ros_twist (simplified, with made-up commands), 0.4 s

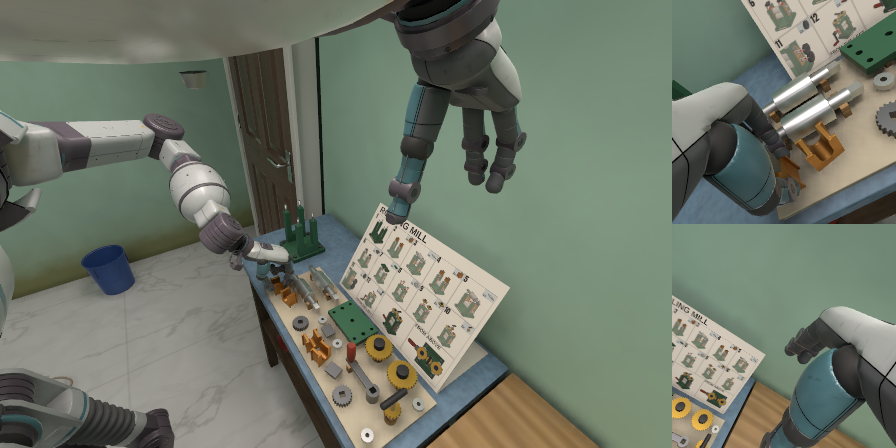R 579 -381 564, 0 0 -100, 100 0 0, 119, tips 21 -14 152, 30 130 154, 6 130 155. L 528 97 53, 0 0 -100, -100 3 0, 10, tips 21 -37 153, 25 -79 154, 9 -54 86. Camera 311 -566 721, 46 70 -56, 83 -55 -1

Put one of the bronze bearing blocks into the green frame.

right_twist: {linear: {x: 0.000, y: 0.000, z: 0.000}, angular: {x: 0.00, y: 0.00, z: 0.00}}
right_gripper: {position: 0.119}
right_thumb: {thumb_x: 0.000, thumb_y: 0.000, thumb_z: 0.000}
right_index: {index_x: 0.000, index_y: 0.000, index_z: 0.000}
right_middle: {middle_x: 0.000, middle_y: 0.000, middle_z: 0.000}
left_twist: {linear: {x: 0.009, y: 0.007, z: 0.154}, angular: {x: 0.02, y: -0.01, z: -0.13}}
left_gripper: {position: 0.000}
left_thumb: {thumb_x: 0.000, thumb_y: 0.000, thumb_z: 0.000}
left_index: {index_x: 0.000, index_y: 0.000, index_z: 0.000}
left_middle: {middle_x: 0.000, middle_y: 0.000, middle_z: -0.012}
